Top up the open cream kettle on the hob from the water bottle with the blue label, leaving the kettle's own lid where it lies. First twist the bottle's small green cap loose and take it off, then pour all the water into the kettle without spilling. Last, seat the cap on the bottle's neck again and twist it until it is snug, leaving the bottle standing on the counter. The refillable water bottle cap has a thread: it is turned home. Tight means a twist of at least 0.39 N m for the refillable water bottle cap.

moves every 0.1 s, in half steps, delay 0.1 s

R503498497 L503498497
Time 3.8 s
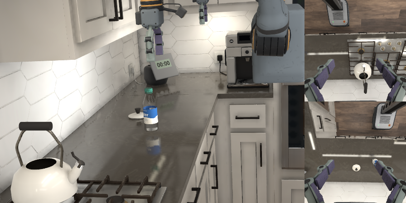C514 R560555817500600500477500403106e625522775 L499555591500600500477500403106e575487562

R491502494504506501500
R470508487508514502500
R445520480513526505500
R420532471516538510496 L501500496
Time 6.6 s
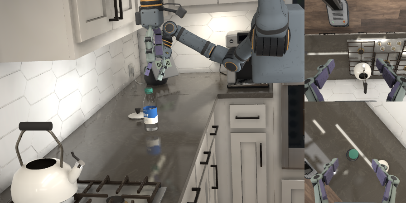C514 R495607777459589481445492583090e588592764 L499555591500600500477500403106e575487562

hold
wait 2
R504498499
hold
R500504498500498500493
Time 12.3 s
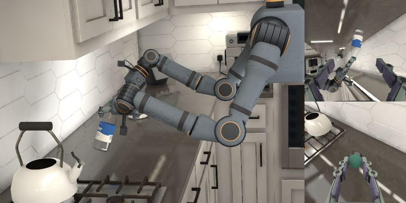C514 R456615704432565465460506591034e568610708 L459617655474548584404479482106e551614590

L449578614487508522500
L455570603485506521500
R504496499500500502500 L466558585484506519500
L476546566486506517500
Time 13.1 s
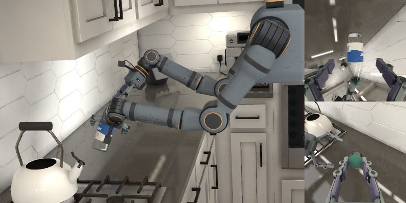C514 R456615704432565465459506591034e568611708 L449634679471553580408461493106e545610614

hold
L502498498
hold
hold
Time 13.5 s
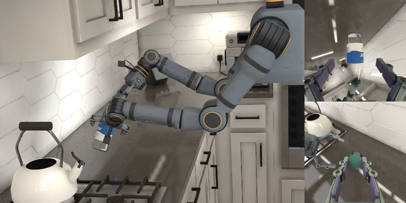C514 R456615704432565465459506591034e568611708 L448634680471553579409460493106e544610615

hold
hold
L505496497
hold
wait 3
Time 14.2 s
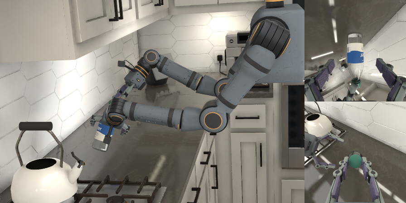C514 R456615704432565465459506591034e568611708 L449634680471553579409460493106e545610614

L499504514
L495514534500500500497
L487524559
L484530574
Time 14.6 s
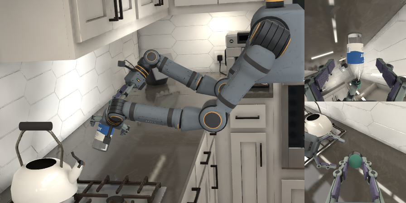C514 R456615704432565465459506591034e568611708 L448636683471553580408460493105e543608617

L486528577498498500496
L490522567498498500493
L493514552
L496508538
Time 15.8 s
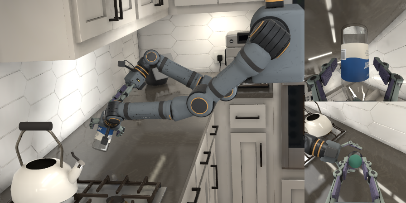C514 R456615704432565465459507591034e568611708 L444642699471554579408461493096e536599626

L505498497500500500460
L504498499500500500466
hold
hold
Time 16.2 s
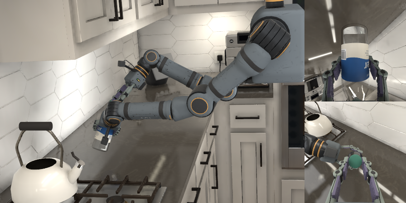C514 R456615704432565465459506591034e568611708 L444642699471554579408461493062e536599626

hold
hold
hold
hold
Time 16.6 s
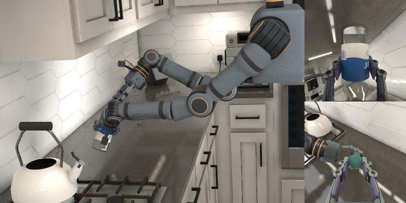C514 R456615704432565465459506591034e568611708 L444642699471554579408461493062e536599626

hold
L504496499
L506496499
hold
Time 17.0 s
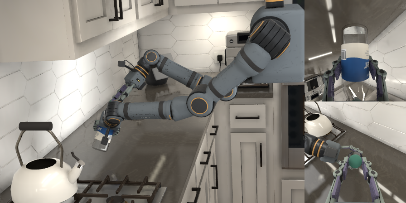C514 R456615704432565465459506591034e568611708 L444642699471554579408461493062e536599626

hold
hold
R502498498500500502514
hold
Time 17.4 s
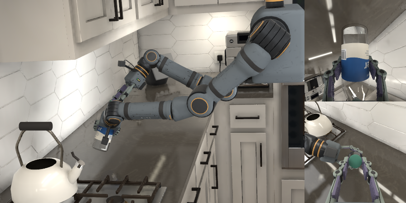C514 R457615704432565465459506591034e568611708 L444642699471554579408461493062e537599626

hold
R502498498
hold
hold
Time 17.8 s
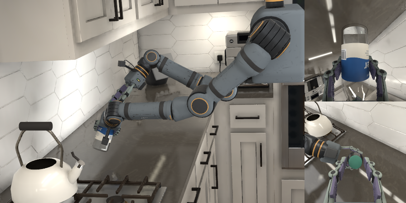C514 R456615704432564465459506591048e569611708 L444642699471554579408461493062e537599626

R502498498500500498500
R502496498504500491500
R500496498509500479500
R500494498513498470500
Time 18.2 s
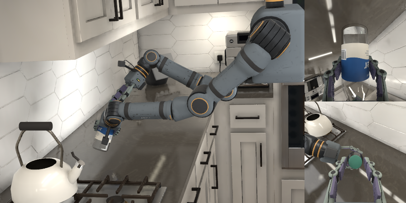C514 R456615704433565465459507591048e568610708 L444642699471554579408461493062e537599626

R498494498516498463500
R498492498517496459500
R498492498517496459500
R500492498516498465500
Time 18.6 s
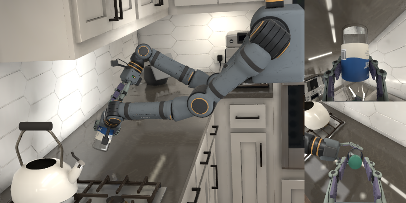C514 R456615704449581471459507591048e557600707 L444642699471554579408461493062e537599626

R502494498512498472500
hold
hold
R504496499502500498500
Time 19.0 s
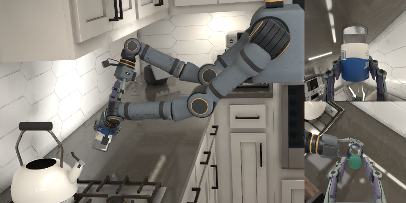C514 R455614704462589476459507591048e552594706 L444642699471554579408461493062e537600626

R504496501502500500472
hold
R502498498500500500500
hold
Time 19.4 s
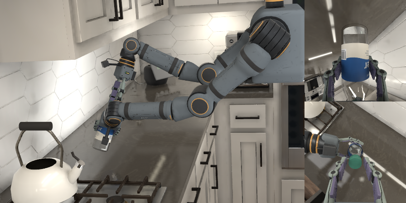C514 R455614704463590477459507591047e552594706 L444642699471554579408461493062e537600626

hold
hold
hold
hold
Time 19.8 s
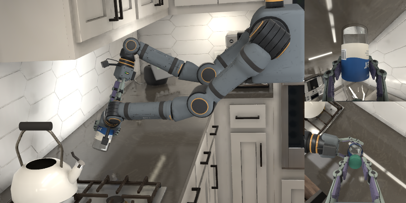C514 R455614704463590476459507591034e552594706 L444642699471554579408461493062e537599626

hold
R504498499503492503500
R504498499509480506500
R504498499516460510500
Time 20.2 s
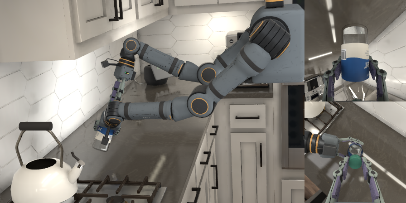C514 R455614704463590477459507591034e552594706 L444642699471554579408461493062e537599626

R504498501527438516500
R504498501538410522500
R504498501547388528500
R502496500554374532500
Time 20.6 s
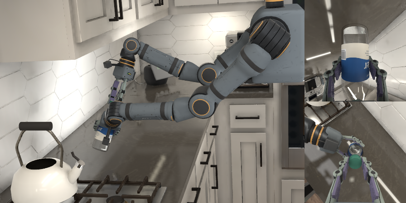C514 R455614704463590476436493576034e552594706 L444642699469553579409461491061e538600626

R502496500556370534500
R502496500556370534500
R502498500556370534500
R502498500556370534500
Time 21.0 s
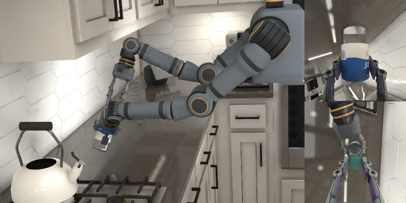C514 R455614704463590476407465510034e552594706 L444642699471554579408461493061e537599626

R502498500556370534500
R502496500556370536500
R502496500556370536500
R502496498556370536500
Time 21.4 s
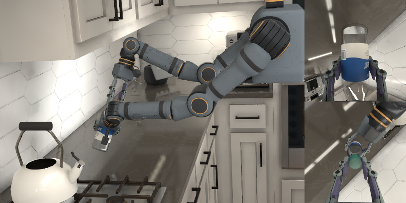C514 R456614704464590476436457437034e551594706 L444642699471554579408461493062e537599626

R502496498556370536500
R502496498556370536500
R502496498554370536500
R500496498554368536500
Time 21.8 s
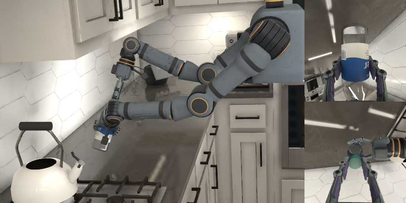C514 R456614704463590477514481403034e551594706 L444642699471554579408461493062e537599626

R500496498554368536500
R502496498554368536500
R502496498554370536500
R503496497554370536500
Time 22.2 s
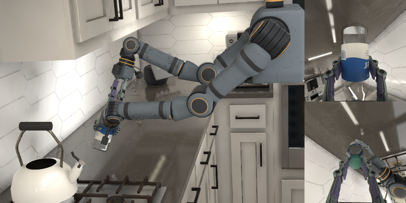C514 R456614704464590477571511431034e551594706 L444642699471554579408461493062e537599626

R503496497554370534500
R503496497554368534500
R503498497552370534500
R502498498547384530500
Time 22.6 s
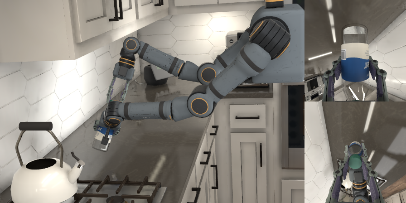C514 R456614704463590478592538502034e551594706 L444642699471554579408461493062e537599626

R502498498538404524500
R502498498527430518500
R502498498520452512500
R502498498510472508500
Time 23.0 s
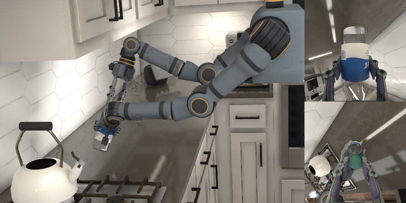C514 R456614704463590477565543562034e551594706 L444642699471554579408461493062e537599626

hold
hold
hold
R504498499500500500500
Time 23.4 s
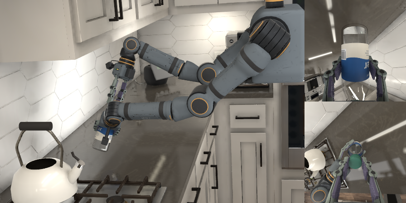C514 R456614704463590476558542569034e551594706 L444642699471554579408461493062e537599626

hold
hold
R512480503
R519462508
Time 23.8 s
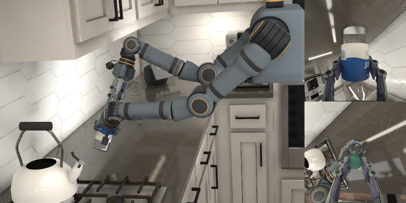C514 R456614704463590476558542569034e552594706 L444642699471554579408461493062e537600626

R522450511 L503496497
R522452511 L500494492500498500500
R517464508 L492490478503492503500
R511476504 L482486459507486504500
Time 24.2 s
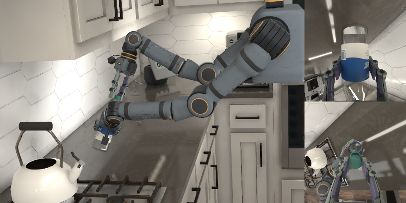C514 R459607706463590476558543569035e551594707 L444642699471554579408461492062e537600625

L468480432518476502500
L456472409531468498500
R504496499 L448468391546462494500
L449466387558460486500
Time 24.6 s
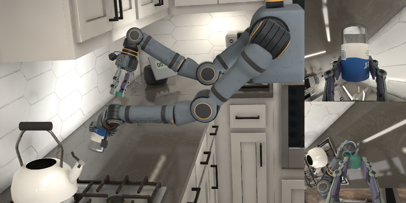C514 R459605706463590476558543569035e551593708 L438639688460545580410463476062e539605618

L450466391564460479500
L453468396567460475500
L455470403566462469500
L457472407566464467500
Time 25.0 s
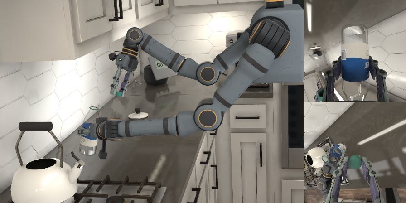C514 R459605706463590476558542569035e551593708 L430635673447525581415483450062e540607610

L458472409563466462500
L460472412562466460500
L461472414561466456500
L463474414559466453500
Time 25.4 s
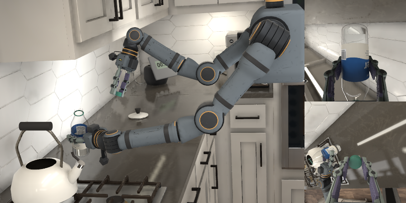C514 R459605706463590476558542569034e551593708 L423631658435508575427520435062e539607603

L465476417556466451500
L467476417552466448500
L466476421547466443500
L467476423542466439500
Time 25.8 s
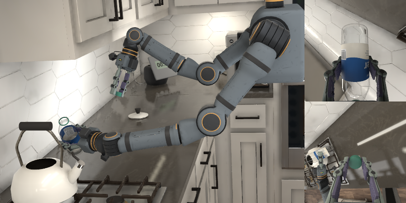C514 R459605706463590476558542569034e551593708 L417628644423505564451559436062e540608599

L472480431533468440500
L477482438526470444500
L480486451518476453500
L486488462512480464500
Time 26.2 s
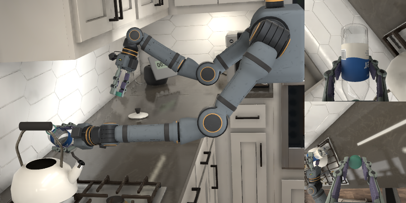C514 R459605706463590476558542569034e551593708 L411625632417520552485582444062e540608595

L491490476507486477500
L499494487
hold
hold
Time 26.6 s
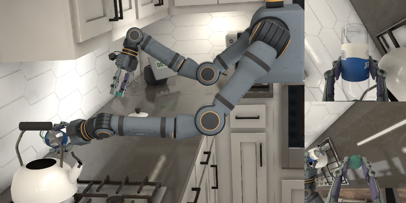C514 R459605706463590476558542569034e551593708 L409624627417531546504586448062e538606593

hold
hold
hold
hold
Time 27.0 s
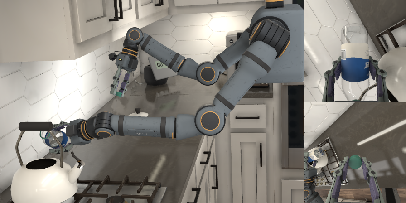C514 R459605706463590476558542569034e551593708 L409624627417531546504586448062e538606593

R503496503 L503494505
hold
hold
R505498503
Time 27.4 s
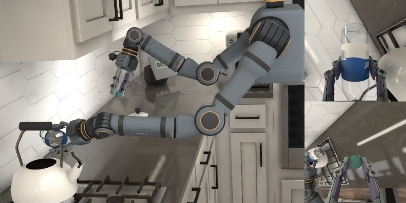C514 R459605706463590476558542569034e551593708 L409624627417531546504586449062e538606594

L506496501
hold
R504498501
L504494501506500499500
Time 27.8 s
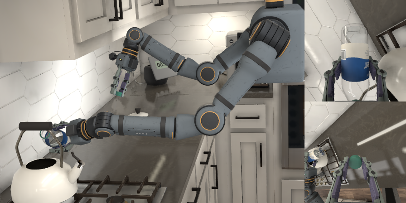C514 R459605706463590476558542569034e551593708 L409624627417531546504586449062e538606594

L503494503513500497500
L503492503521500496500
L505490505530500494500
L505488503536500493500
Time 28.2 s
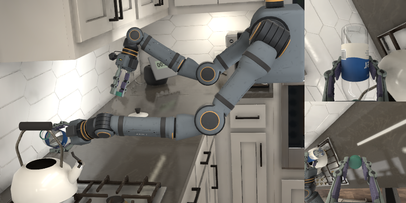C514 R459605706463590476558542569034e551593708 L409624627417529548505589455062e538605593

L505484503541500492500
L505482503539500492500
L503482503534500493500
L504482501528500494500
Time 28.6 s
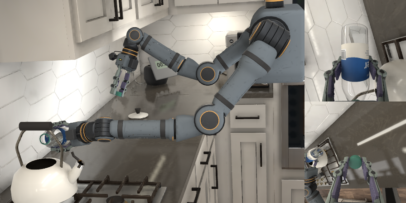C514 R459605706463590476558542569034e551593708 L409623628418522553509596473062e538605592

L504486501523500497500
L506486501519500496500
L506486501517500497500
L504484501515500497500
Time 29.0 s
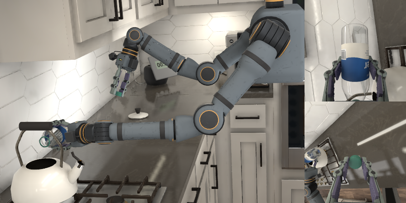C514 R459605706463590476558542569034e551593708 L409620628419516556512599488062e537605592

L504484499517500497500
L504482499517500497500
L504482499517500497500
L504482499515500497500
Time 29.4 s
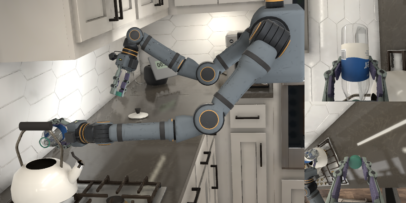C514 R459605706463590476558542569034e551593708 L409618627419512557514599498062e537604591

L502482498515500497500
L503482497515500497500
L503482497517500497500
L505482497517500497500
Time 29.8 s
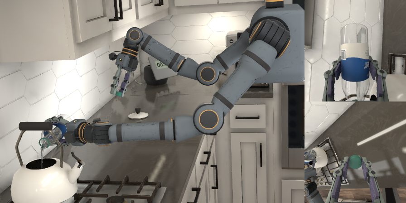C514 R459605706463590476558542569034e551593708 L409616627419509558515599506062e537604591

L505482497517500497500
L505482497515500497500
L503482497515500497500
L503480497515500497500
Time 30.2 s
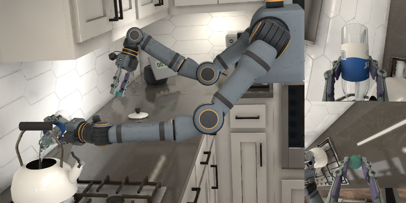C514 R459605706463590476558542569034e551593708 L409614626419505559517597515061e536604590

L503480495517500497500
L503480495517500497500
L503480495517500497500
L503480495515500497500
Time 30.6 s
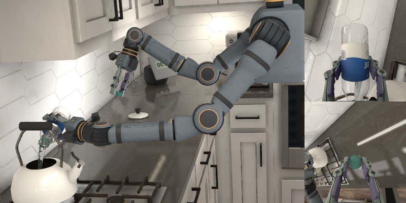C514 R459605706463590476558542569034e551593708 L408612625419501559519595523061e536603590

L503480495515500497500
L503482495515500497500
L502482492517500497500
L502482492517500497500
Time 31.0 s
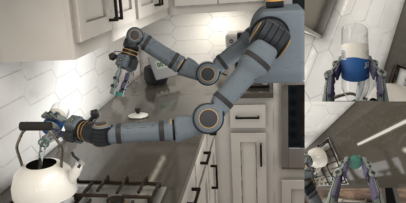C514 R459605706463590476558542569034e551593708 L408609624419497559520592533061e536603589

L502482492517500497500
L502482492515500497500
L504484493513500497500
L503486495511500498500
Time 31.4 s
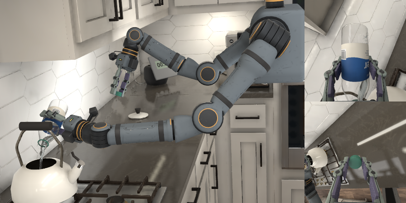C514 R459605706463590476558542569034e551593708 L408607623419493559522589540061e536603589

hold
hold
hold
hold
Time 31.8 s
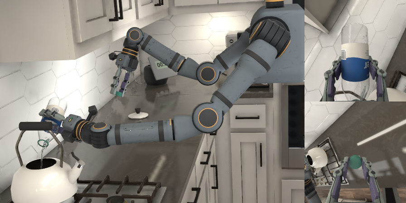C514 R459605706463590476558542569034e551593708 L408606622419491558523587545061e535602588

hold
hold
hold
hold
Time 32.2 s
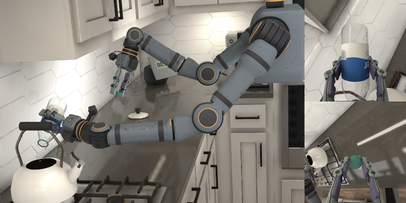C514 R459605706463590476558542569034e551593708 L408606622419491558523587545061e536602588

hold
hold
hold
hold
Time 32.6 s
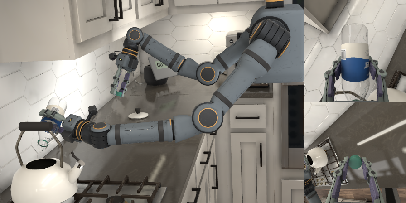C514 R459605706463590476558542569034e551593708 L408606622419491558523587545061e536602588

hold
hold
hold
hold
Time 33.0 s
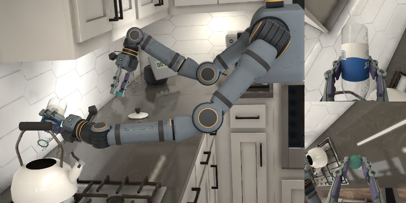C514 R459605706463590476558542569034e551593708 L408606622419491558523587545061e536602588

hold
hold
hold
hold
